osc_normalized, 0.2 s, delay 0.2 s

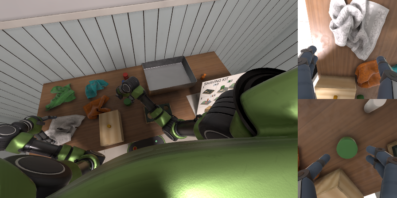R 472 38 78, 0 0 -100, -50 -87 0, 79, tips 0 -47 146, 12 49 147, -12 49 147. L 369 489 164, 0 0 -100, 100 -8 0, 126, tips 0 75 145, 12 -74 147, -12 -74 147. Base. Camera 91 -17 810, 41 -13 -90, -31 -95 0

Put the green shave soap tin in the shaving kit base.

[-0.002, 0.003, -0.056, 0.000, 0.000, 0.000, -0.24, 0.000, -0.030, -0.001, 0.000, 0.017, -0.001, 0.000, 0.017, -0.001, 0.000, 0.000, 0.000, 0.000, 0.000, 0.000, -1.00, 0.000, 0.000, 0.000, 0.000, 0.000, 0.000, 0.000, 0.000, 0.000, 0.000, 0.000, 0.000]
